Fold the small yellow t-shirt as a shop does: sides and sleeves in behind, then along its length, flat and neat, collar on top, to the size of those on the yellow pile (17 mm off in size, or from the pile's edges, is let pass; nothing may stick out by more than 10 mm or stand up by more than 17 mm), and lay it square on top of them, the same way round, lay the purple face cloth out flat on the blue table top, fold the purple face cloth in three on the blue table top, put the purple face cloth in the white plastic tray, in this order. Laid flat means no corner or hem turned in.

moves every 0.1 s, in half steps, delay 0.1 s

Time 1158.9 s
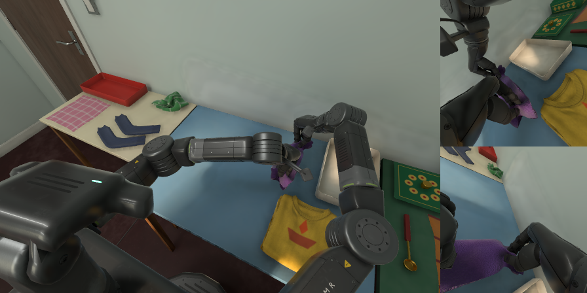C547 R567642384497600504460496591004t519529625i521549625m505548626r488547622l473549609e563608287 L548642350502600502427503432004t511467625i523450625m504446627r487451623l473451609e453615350

hold
hold
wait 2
R496496498 L496496500
L494496499
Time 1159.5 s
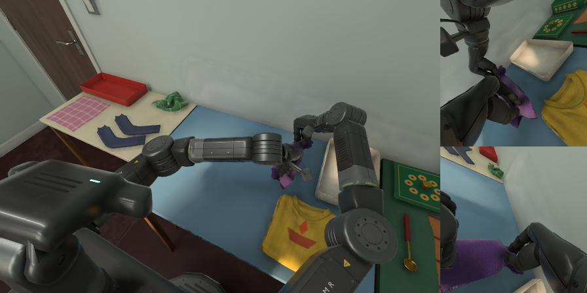C547 R566642384498600504460496592004t519529625i521549625m505548626r488547622l473549609e563608287 L548642350502600502427503431004t511467625i523450625m504446627r487451623l473451609e453615349

hold
hold
hold
hold
B501497500
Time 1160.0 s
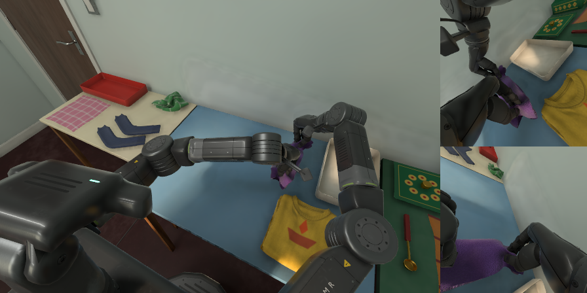C547 R566642384498600504460496592004t519529625i521549625m505548626r488547622l473549609e563608286 L547642350502600502427503432004t511467625i523450625m504446627r487451623l473451609e453615350

B504489501
R498498498 B509477501
B513465501
B517456502
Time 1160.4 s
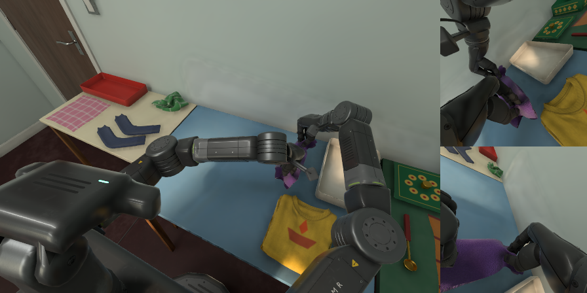C547 R574642383498600504460496591004t519529625i521549625m505548626r488547622l473549609e572608286 L555642350503600502427503431004t511467625i523450625m504446627r487451623l473451609e462615348

B520449502
B522444503
B522442503
B521444503
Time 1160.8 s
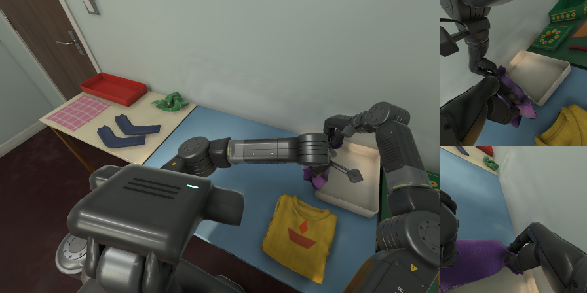C547 R599642381497600504459496591004t519529625i521549625m505548626r488547622l473549609e596608284 L580642348502600502428503431004t511467625i523450625m504446627r487451623l473451609e486615346

B520448502
B517455502
B514464501
B510475501
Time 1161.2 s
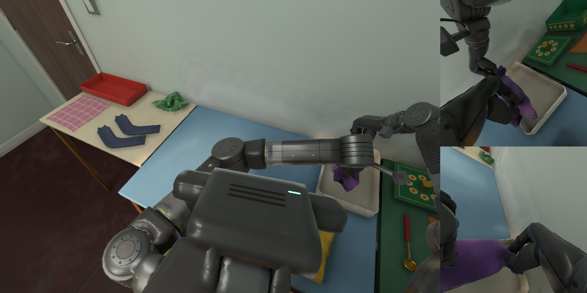C547 R619642380497600504459496591004t519529625i521549625m505548626r488547622l473549609e617608283 L601642346502600502428503430004t511467625i523450625m504446627r487451623l473451609e506615344

B505487501
hold
hold
hold
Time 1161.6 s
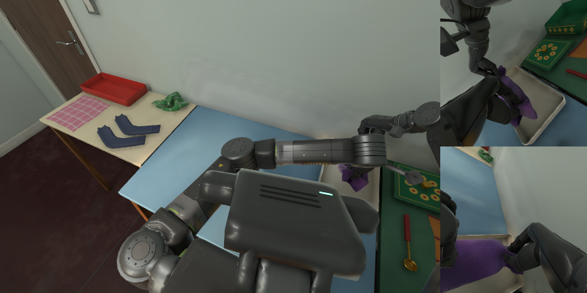C547 R621642380498600504458496591004t519529625i521549625m505548626r488547622l473549609e620608282 L603642346502600502428503430004t511467625i523450625m504446627r487451623l473451609e509615344

hold
hold
hold
hold
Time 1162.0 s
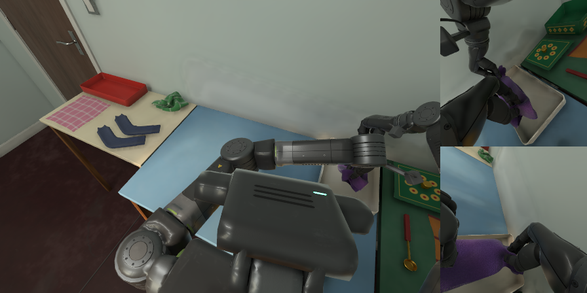C547 R622642380497600504459496591004t519529625i521549625m505548626r488547622l473549609e620608282 L604642346502600502428503430004t511467625i523450625m504446627r487451623l473451609e509615344

hold
hold
hold
R498500498 L498500500
R504510502 L506510501e504496496
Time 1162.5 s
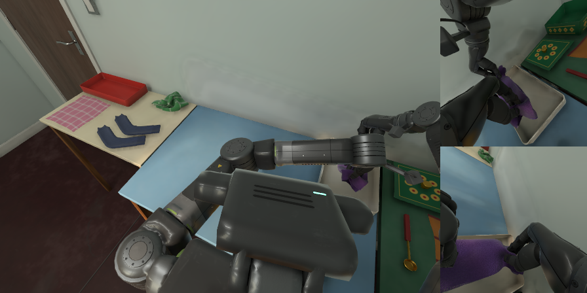C547 R622642380498600504458496591004t519529625i521549625m505548626r488547622l473549609e620608282 L603642346502600502428503430004t511467625i523450625m504446627r487451623l473451609e509615344

R509522505 L512522503500498500500e507490495
R511530507500498500500 L516530504e507486493
R509530505 L514530504500496498500e507488493
R506530503500498498500 L508530501e507490495
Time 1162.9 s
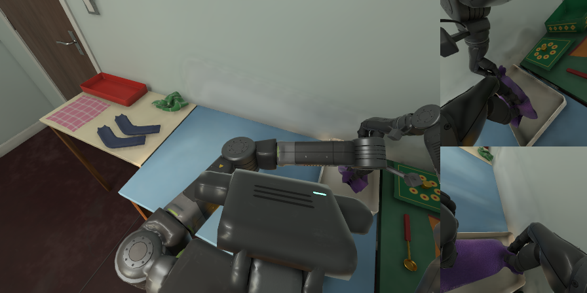C547 R624647381497600504458496591004t519529625i521549625m505548626r488547622l473549609e619611285 L606647347502600502429503430004t511467625i523450625m504446627r487451623l473451609e510613343

R502532498 L502532500e502492498
R500532498 L500534500e500502500
R500534498 L500534500
R500534498 L500534498
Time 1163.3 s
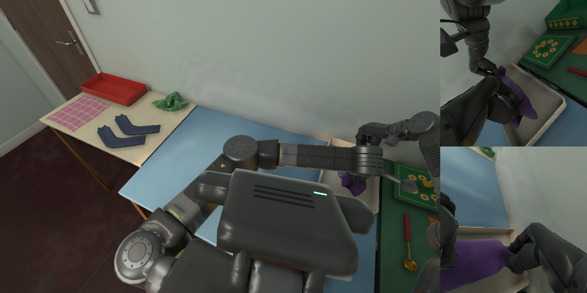C547 R625654381498600504457496590004t519529625i521549625m505548626r488547622l473549609e619614285 L608654347503600503430504429004t511467625i523450625m504446627r487451623l473451609e510613343

R498534498 L498536498
R498534500 L498534500
R498534500 L498534500
R498534502 L500534502
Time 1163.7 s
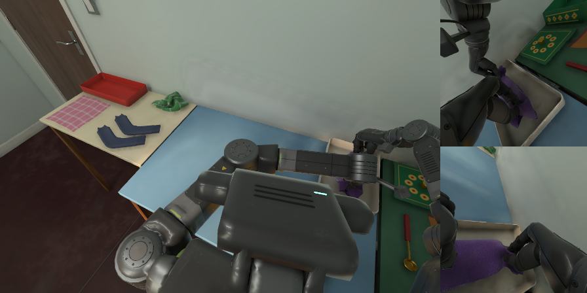C547 R626662381498600504457496590004t519529625i521549625m505548626r488547622l473549609e619618285 L608662347503600502430504429004t511467625i523450625m504446627r487451623l473451609e510618343

R500534502 L500536502
R498534502 L498534504
R498532500 L498530502
R498520500 L498520502
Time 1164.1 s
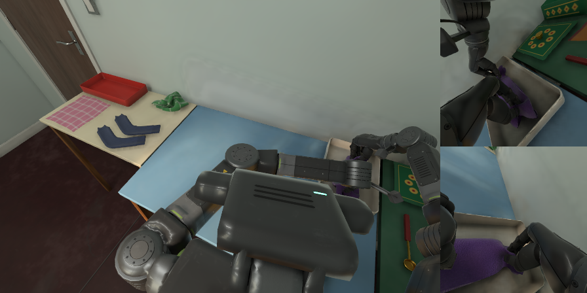C547 R626669382498600503457496590004t519529625i521549625m505548626r488547622l473549609e618622286 L608669348503600503430504429004t511467625i523450625m504446627r487451623l473451609e510622342

hold
hold
hold
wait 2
R496500498
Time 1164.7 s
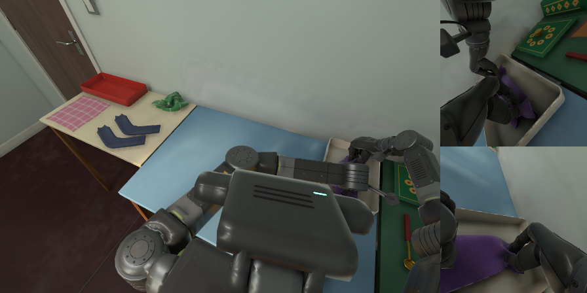C547 R626671382498600504457496590004t519529625i521549625m505548626r488547622l473549609e617623286 L608671348503600503430504429004t511467625i523450625m504446627r487451623l473451609e511622342

R496504498
R496508498
R498508498
R498508500
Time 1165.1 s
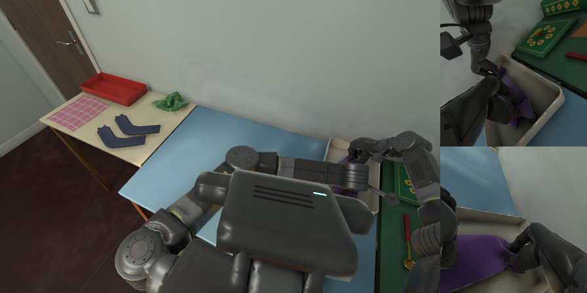C547 R626672382498600504457496590004t519529625i521548625m505548625r488547622l473549609e617624286 L608671348503600503430504429004t511467625i523450625m504446627r487451623l473451609e511622342

R498498498 L498498500
R496496498
hold
hold
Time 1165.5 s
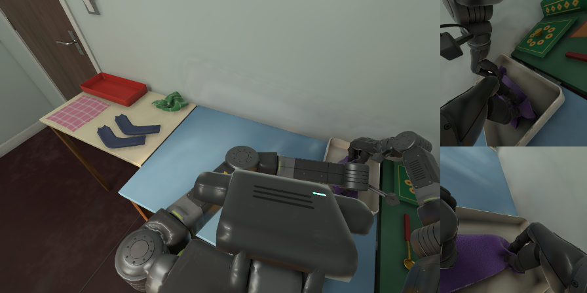C547 R626672382498600504457496590004t519529625i521548625m505548625r488547622l473549609e617624286 L609671348503600502430504429004t511467625i523450625m504446627r487451623l473451609e511622342

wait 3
Rt498524492i499491496m499498498r499504501l499503501
R498498500t497509497i501509502m499511500r499512501l497513502
Rt496492499i501520502m499520501r499523502l499525501
R498498502t496486499i500526500m500522500r500524501l501526499
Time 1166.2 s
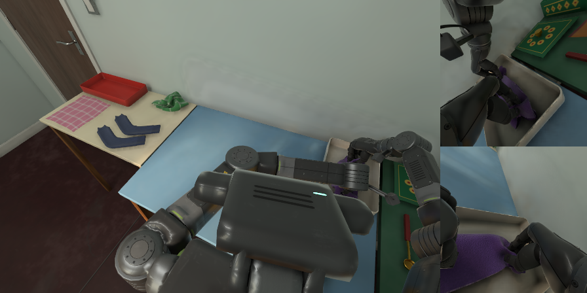C547 R626672382498600503457496590009t518531625i521555627m504554625r487555622l471557611e617624286 L609671348503600503430504429004t511467625i523450625m504446627r487451623l473451609e511622342

Rt497484500i500521498m501518499r501515499l502517498
R498498500t498487499i499516496m501518498r501509498
R500498500t499491500i500510497m501514499l501503499
hold
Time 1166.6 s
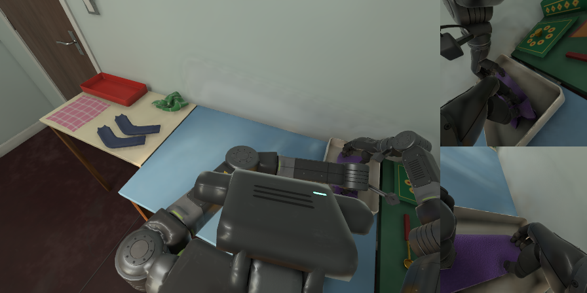C547 R626672383498600504457496590049t515515624i521580624m505579624r488575622l472578609e617624287 L608671348503600502430504429004t511467625i523450625m504446627r487451623l473451609e511622342

R498498500t499497500i500498501m500504500
R498498500t501511500i500495502m499499501l500499500
R498498502t502521498i500490501m499495501
Rt502528495i500488499m500492500
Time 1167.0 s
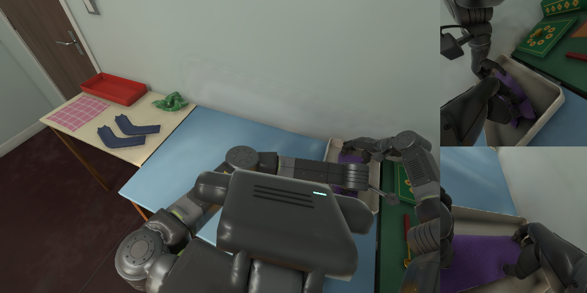C547 R627673383498600503457496590050t515517624i521580625m504583624r488577622l473579609e616624288 L608671348503600503430504429004t511467625i523450625m504446627r487451623l473451609e511622342

Ri500489499m500493499r500498500l500499500
R498498500t500509498m500494500r500496500l500496500
Rt500499501i500498500m500496500r500494500l500494500
R498496500t499495503r500494500l500494500
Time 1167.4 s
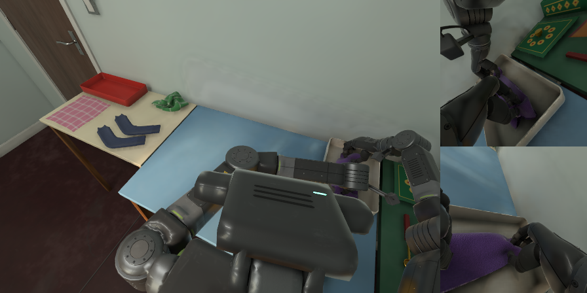C547 R627673383498600504457496590018t516538620i521568624m504575624r488574622l473576609e615624288 L609671348503600503430504429004t511467625i523450625m504446627r487451623l473451609e511622342

R500496500t499495502i500501500m500498500r500495500l500496500
Rt499495502i500501501l500497500
R498498500m500499501r500498500
R498498500t500497501i500501501
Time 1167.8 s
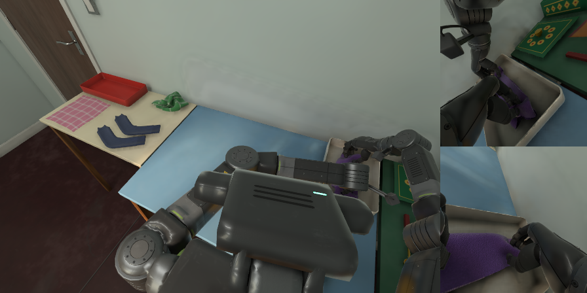C547 R627672384498600504457496590024t516532623i521569625m504573624r488568622l472570609e614623289 L608671348503600503430504429004t511467625i523450625m504446627r487451623l473451609e511622342

Rr500498500l500498500
hold
hold
Rt499498500
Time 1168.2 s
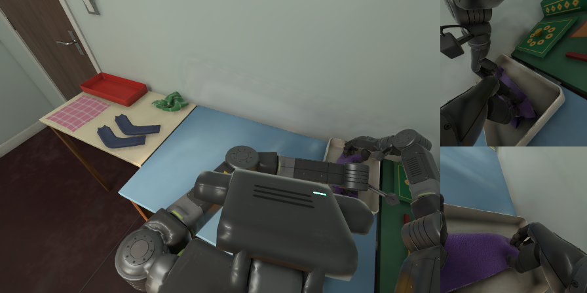C547 R627673384498600504457496590027t515529624i521570625m504572625r488566622l472568609e614623289 L609671348503600503430504429004t511467625i523450625m504446627r487451623l473451609e511622342

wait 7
R496498498
R494498497
hold
hold
hold
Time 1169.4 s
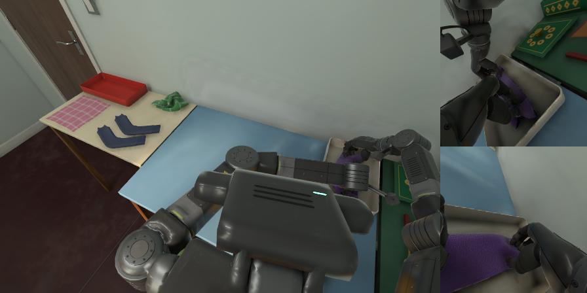C547 R627673384498600504457496590027t515529624i521570625m504572625r488566622l472568609e614623289 L609671348503600503430504429004t511467625i523450625m504446627r487451623l473451609e511622342

Rt500497501i500502500m500501500r500502500l500502501
R498498500t500490501i500508500m500506500r500509501l500509501
Rt500483501i500513500m500510500r500516500l501513500
Rt500483500i500512500m500510500r500516500l500515499
Rt500485500i500510500m500508500l500510499
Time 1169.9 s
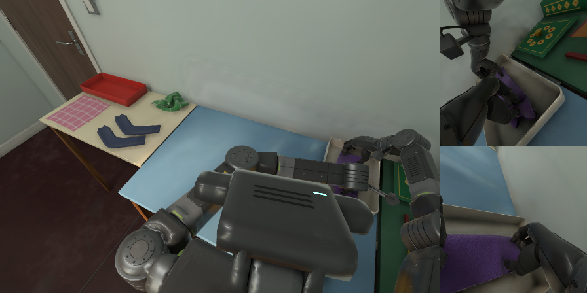C547 R627673384498600504457496590050t515516625i521581625m504581625r488581622l473582610e614623290 L608671348503600503430504429004t511467625i523450625m504446627r487451623l473451609e511622342

Rt500489499i500507500m500506500
Rt500491499i500503500m500502500
Rt501494499i500499500
Rt501496500m500499500
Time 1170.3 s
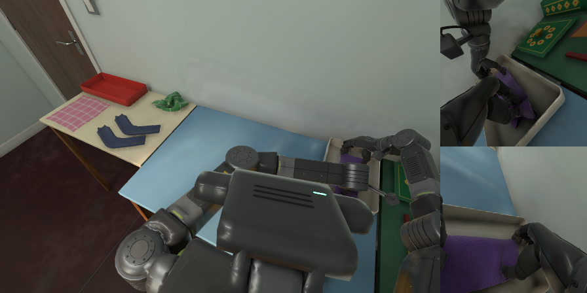C547 R627673384498600503457496590066t515505624i521586625m504585625r488585622l472586609e614623290 L609671348503600503430504429004t511467625i523450625m504446627r487451623l473451609e511622342

R496500498t501507501i500498500r500496500l500496500
Rt501516500i500495500m500497500
Rt501523499i500491500m500495500
R498498500t501519498i500491500m500495499r500497500l500498500
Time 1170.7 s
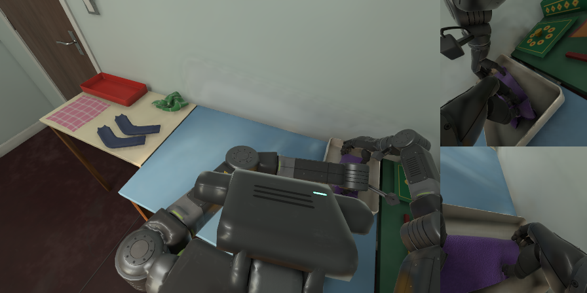C547 R627673384498600503457496590049t516518624i521581625m504583625r488581622l472582609e614623290 L609671348503600503430504429004t511467625i523450625m504446627r487451623l473451609e511622342

R498500500t500510499i500493500m500494500r500494500l500495500
Rt500503500i500495500m500494500r500491500l500492500
Rt499499500m500495500r500492500l500493500
R498498500t499499501m500496500r500494500l500494500
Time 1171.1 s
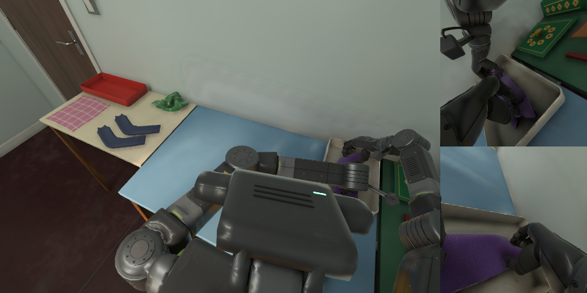C547 R627673385498600503457496590033t516526623i521573625m504575625r488573622l472575609e613623290 L608671348503600503430504429004t511467625i523450625m504446627r487451623l473451609e511622342

Rm500497500r500496500l500496500
Rt499498501r500497500l500497500
Ri500499500m500498500r500497500l500497500
Rt499499500
hold
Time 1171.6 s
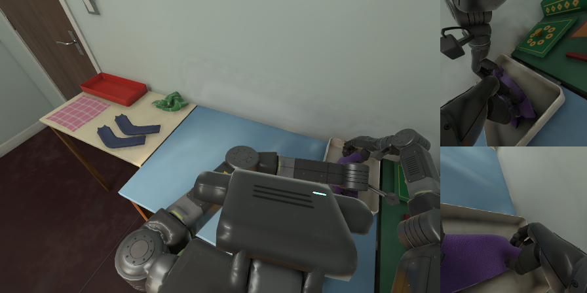C547 R627673385498600503457496590032t516525624i521572625m504572625r488567622l472569609e612623291 L608671348503600503430504429004t511467625i523450625m504446627r487451623l473451609e511622342

Rr500499500l500499500
hold
Rt499499500
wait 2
R496482498
R496466498
R498454496
R499454494
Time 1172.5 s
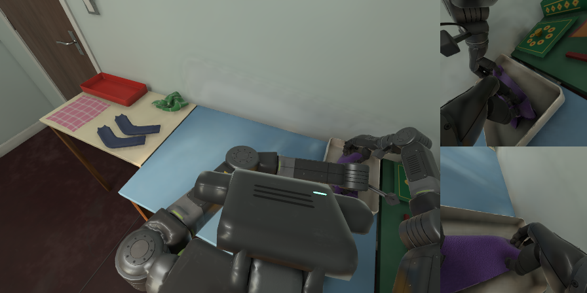C547 R627669385498600504457496590032t515524624i521572625m504572625r488567622l472569609e613621290 L609671348503600503430504429004t511467625i523450625m504446627r487451623l473451609e511622342

R501452492t500493500i500505500m500505500r500509500l500510500
R503456490t500487500i500510500m500511500r500516500l500515500
R501472492t500486500i500511500m500512500r500515500l500516500
Rr500510500l501509500
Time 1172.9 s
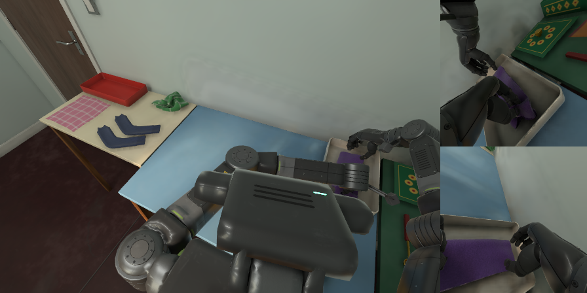C547 R628661384498600504457496590048t515516624i521579625m504579625r488578622l472581609e615618289 L609671348503600503430504429004t511467625i523450625m504446627r487451623l473451609e511622342

R496496498
hold
hold
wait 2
L498498502
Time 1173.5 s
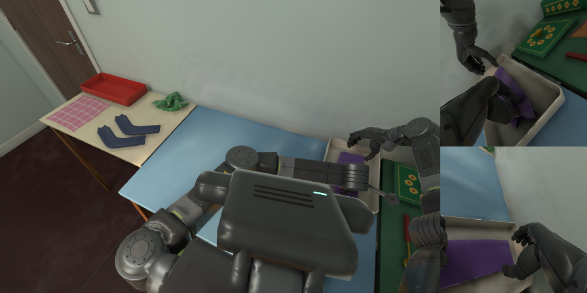C547 R628660384498600504457496590060t515509624i521584625m504584625r488585622l473587609e615617289 L609671348503600503430504429004t511467625i523450625m504446627r487451623l473451609e511622342

L501500506
L503502508
L503502506
R496498498 L502502504
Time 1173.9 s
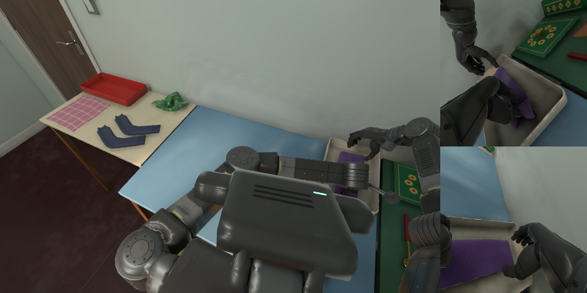C547 R628660384498600504457496590060t515509624i521584625m504584625r488585622l473587609e615617289 L609671350503600503430504429004t511467625i523450625m504446627r487451623l473451609e511623342

L502502504
hold
hold
hold
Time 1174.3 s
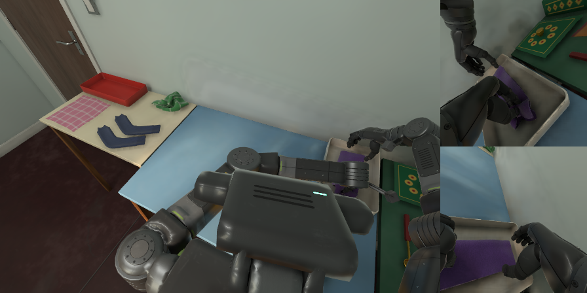C547 R628660384498600504457496590060t515509624i521584625m504584625r488585622l473587609e615617289 L610672350503600503430504429003t511467625i523450625m504446627r487451623l473451609e512623341

Lt506474490i497512495r500501499
Lt505483494i498504498m500502497r499495500l498494501
Lt504500499i500485502m499489499r500486501l498483501
Lt504512500i500479500m500483499r500479500l499476500
Lt503516500i499480500m500486499r500478500l501482499
Lt502516500i499483497m500488499r501488498
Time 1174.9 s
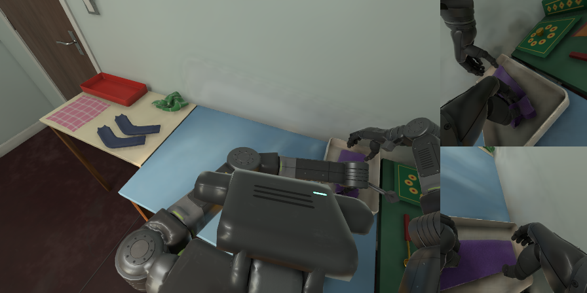C547 R628661384498600504457496590060t515509624i521584625m504584625r488585622l473587609e615618289 L610672350503600503430504429023t515472624i522435626m504434625r487434623l471431610e512623341

L498498500t501512500i499492499m500494500r501494499l501495499
Li500498500
Lr500499500
Lt500498500i500499500r500502500l501501500
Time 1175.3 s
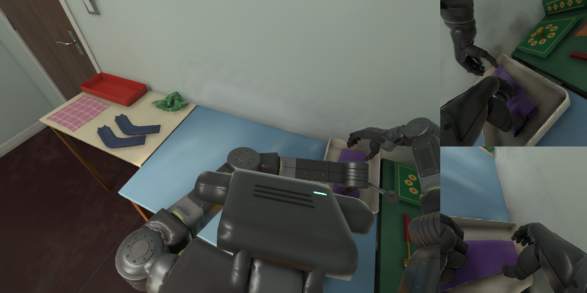C547 R628660384498600504457496590060t515509624i521584625m504584625r488585622l473587609e615617289 L610672351503600503430504429046t516486624i521424625m504426625r488425622l472424609e512623341

Lt500489499i500501500m500502500r500504500l501503500
L498496500t500481497i500505499m500504499
L498496502t501476495i500510499m500505499l500502500
Lt501485497i500508499m500504499r500502500l500502500
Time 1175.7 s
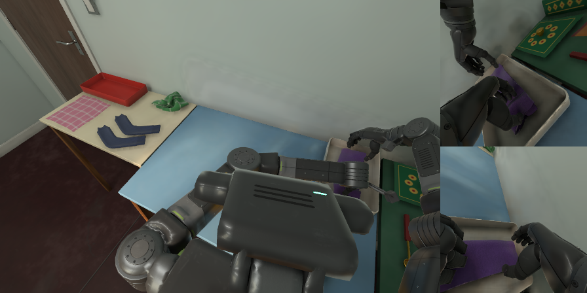C547 R628660384498600504457496590060t515509624i521584625m504584625r488585622l473587609e615617289 L610672351503600503430504429030t516472623i521427625m504428625r488429622l473426609e512623341

L498496502t500496500i500503500m500503500r500504500l500504500
Lt499503502m500503500r500505500l500505500
L498494500t499505502r500505500l500505500
L498494500
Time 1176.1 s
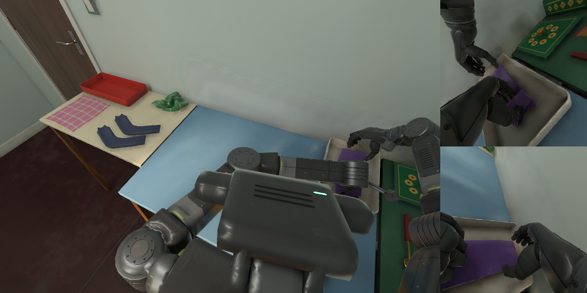C547 R628660384498600504457496590060t515509624i521584625m504584625r488585622l473587609e615617289 L610672351503600503430504429018t516466622i521432625m504432624r488433622l473431609e512623341

L498492500t500504501r500502500l500502500
L498490500t500503501i500499501m500500501
L498488500t500503501l500501500
L498484500r500501500
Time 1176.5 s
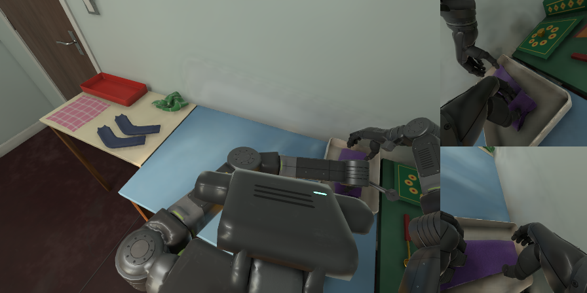C547 R628660384498600504457496590060t515509624i521584625m504584625r488585622l473587609e615617289 L610670351503600503430504429023t515470623i521431625m504433625r488436622l473433609e512622341

L496478498t500506501i500499500m500497500r500494500l500494500
L496472500t500510501i500495500m500493500r500492500l500489500
L494464499r500491500
L492458501r500494500
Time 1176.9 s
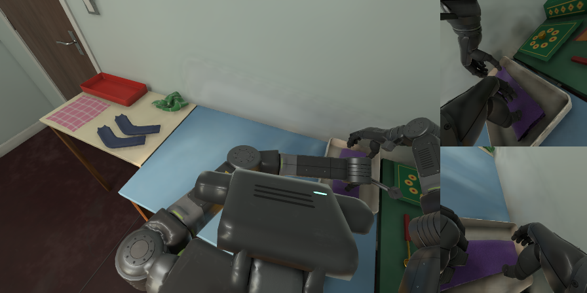C547 R628660384498600504457496590060t515509624i521584625m504584625r488585622l473587609e615617289 L610666351503600503430504429034t515477625i521428625m504428625r488430622l472426609e512620341

L486452500
L475446503e482464516
L467446504e476450519
L473464503e482460514
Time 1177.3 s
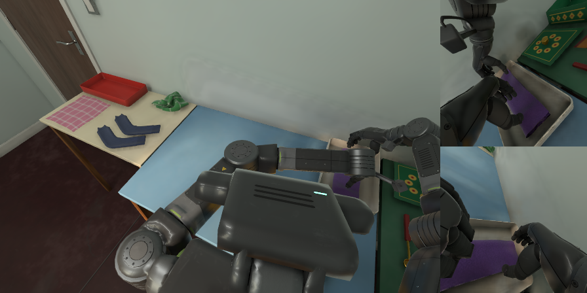C547 R628661384498600504457496590060t515509624i521584625m504584625r488585622l473587609e615618289 L607657352503600503430504429040t515481625i521426626m504426625r488425622l472423609e508613345

hold
L496498498
hold
hold
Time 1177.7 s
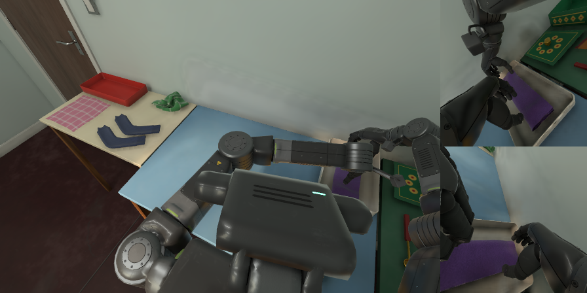C547 R628661384498600504457496590060t515509624i521584625m504584625r488585622l473587609e615618289 L605654352503600503430504429040t515481625i521426626m504426625r488425622l472423609e507611345

R497478494t500496500i500505500m500504500r500505500l500502500 L471474503500508500500t500504500i500496500m500496500r500496500l500496500
R499462490498502500500t500490500i500511500m500510500r500510500l500507498 L445450508498514502500t500510500i500490500m500490500r500490500l500492500
R499450488496502498500t500485500i500513500m500515500r500514499l500511496 L428438514498518502500t500515500i500485500m500485500r500486500l501490500
R496452485496502498500t500483499i500513500m500517500r500513499l500512494 L426444512498518504500t500517500i500483500m500483500r500483500l501488499
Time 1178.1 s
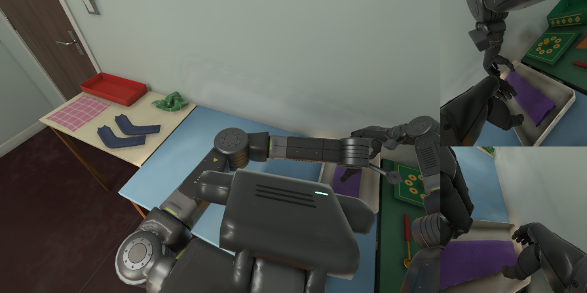C547 R629656383498600503458497591074t515503624i521592626m504591625r488592622l473591608e616615288 L599648353502600502426503433053t515487625i521419626m504419625r488418622l472417609e499608351

R496454483496502498500t500488499i500509500m500512500r500513500 L426454510498518504500t500518500i500484500m500483500r500483499l500488497
R494454479i500507499r500508500l499507496e510472485 L424462509498518504500t500517498i500484499m500483500r500483499l500487495e432486532
R491454477498506500500l499506497 L422472509498520502500l499489495e424492529
R485454472498510500500m500501500 L420478511498520502500r500494500l499492496
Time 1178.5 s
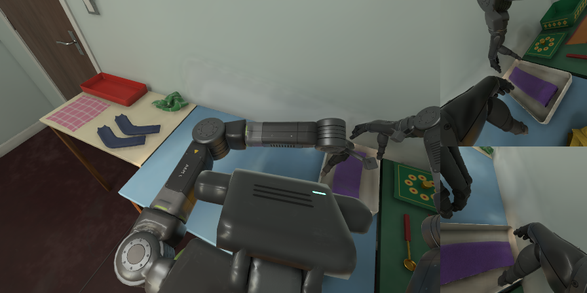C547 R629647379500600501459499591096t515488623i521604625m504606625r487607622l473600605e619609284 L584639355500600501418501443096t515509624i521397625m504397626r488396622l473401605e484605357

R478456463498514500500 L418484511498520502500
R473454455500516500500 L414486512500520502500i500499500
R467454442500516500500 L412488512500522500500
R459454435500514500500 L410488510500522500500
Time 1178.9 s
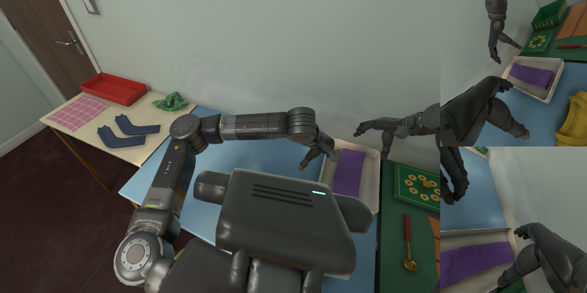C547 R625639372500600500468500595096t515488623i521605624m504606625r487607622l472604602e627606272 L567637357500600500410500455096t515512623i521394624m504394625r488393622l472395602e467607362

R456458430500514500500 L410492510498522500500e415508506
R456462430500516500500 L410494512498522502500
R458468431500516502500e521478438 L414494510500522500500
R458472431500514502500 L416496508500520500500
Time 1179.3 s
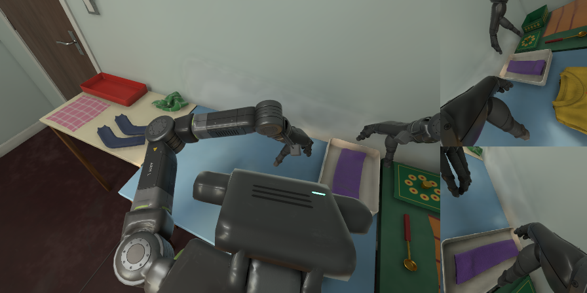C547 R616631358500600501479499598096t515488623i521605624m504606625r487607622l472604602e633603259 L550635360500600500405500470096t515512623i521394624m504394625r488393622l472395602e449609362

R458480431498514502500 L418498509500520502500
R458482433498516500500 L420498509500520502500
R458484433498518500500 L423500507500520500500
R458484429500516500500 L423500505498520500500
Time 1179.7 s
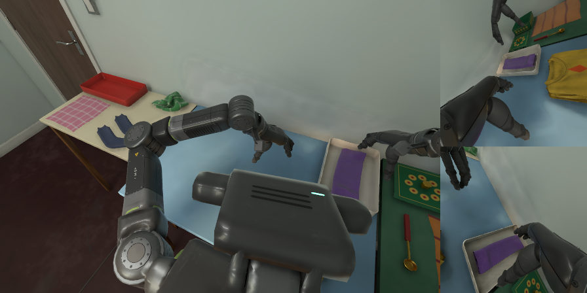C547 R608627345500600500490500599096t515488623i521605624m504606625r487607622l472604602e636601248 L534635361500600501401500484096t515512623i521394624m504394625r488393622l472395602e434613359

R456486428500516500500 L423502503498520502500
R456486426500516500500 L425502505500518502500
R454488424498516502500e501488460 L427504506500518500500
R454490424498516502500e501486460 L427504504500520500500
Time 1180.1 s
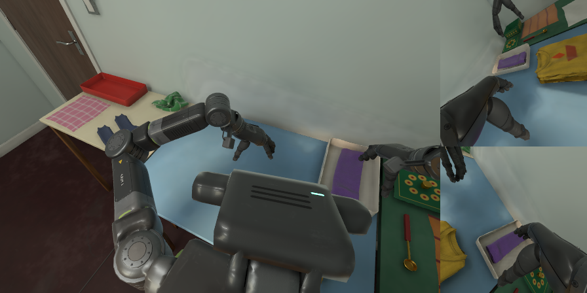C547 R600625330500600501501499600096t515488623i521605624m504606625r487607622l472604602e637600239 L519636362500600500400500497096t515512623i521394624m504394625r488393622l472395602e421616355

R453492422498516500500 L429506504500520500500
R454496426500516500500 L435506502500518502500
R470498450 L458506501498512502500
hold
